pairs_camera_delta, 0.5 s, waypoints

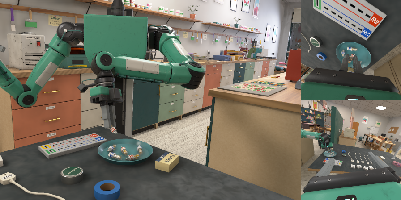R -596 -207 897, 71 25 -66, -62 -23 -75, 110. L -132 81 819, 14 98 -15, 50 6 86, 15. Camera 351, 5 -97 -22

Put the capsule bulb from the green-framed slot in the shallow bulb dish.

R: position x=+0 y=+0 z=+0 rotation rx=-0.1 ry=+0.0 rz=+0.1 | L: position x=+38 y=+20 z=+20 rotation rx=-2.1 ry=+16.4 rz=-11.5 grip=-3
